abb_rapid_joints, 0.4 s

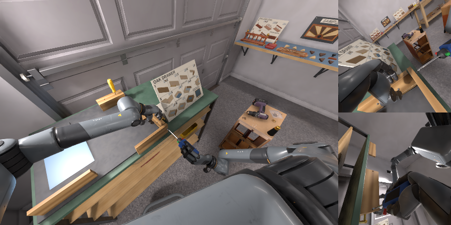R joints 3 66 -66 87 -146 -83 127, 337 -199 45, 93 36 9, -34 74 58, 36, tips 17 20 123, 26 71 125, 6 75 125, -14 68 121. L joints 65 39 -80 101 63 -36 14, 538 -88 99, 2 -9 -100, -40 91 -9, 30, tips 17 -24 123, 26 -69 124, 6 -71 124, -15 -70 121. Torso joints 722. Base. Camera 116 -26 635, 63 -22 -75, -33 -94 0
T_ROB_R: MoveAbsJ [3.2,66.4,-66.2,86.8,-146.4,-83.0,127.0], vmax, fine, tool0;
T_ROB_R: g_MoveTo 36.3;
T_ROB_R: Set_thumb [16.6,20.0,123.3];
T_ROB_R: Set_index [25.7,70.7,124.7];
T_ROB_R: Set_middle [5.6,74.9,124.7];
T_ROB_R: Set_ring [-14.4,67.9,121.4];
T_ROB_L: MoveAbsJ [64.8,39.4,-79.7,100.9,63.1,-36.3,14.5], vmax, fine, tool0;
T_ROB_L: g_MoveTo 29.9;
T_ROB_L: Set_thumb [17.2,-23.9,123.0];
T_ROB_L: Set_index [25.6,-69.4,124.4];
T_ROB_L: Set_middle [5.6,-71.4,124.3];
T_ROB_L: Set_ring [-14.6,-70.0,120.9];
Set_torso [722.0];
Set_base [0.0,0.0,0.0];

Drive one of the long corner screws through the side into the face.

T_ROB_R: MoveAbsJ [3.9,66.0,-66.0,86.5,-146.0,-82.1,127.7], vmax, fine, tool0;
T_ROB_R: g_MoveTo 21.7;
T_ROB_R: Set_thumb [22.1,63.8,105.4];
T_ROB_R: Set_index [23.7,42.7,114.6];
T_ROB_R: Set_middle [4.6,57.0,118.4];
T_ROB_R: Set_ring [-16.4,67.6,121.4];
T_ROB_L: MoveAbsJ [64.8,37.5,-81.3,97.3,67.0,-37.2,11.9], vmax, fine, tool0;
T_ROB_L: g_MoveTo 34.9;
T_ROB_L: Set_thumb [17.3,-23.8,123.0];
T_ROB_L: Set_index [25.5,-69.5,124.3];
T_ROB_L: Set_middle [5.6,-79.3,130.3];
T_ROB_L: Set_ring [-14.5,-69.2,120.9];
Set_torso [720.7];
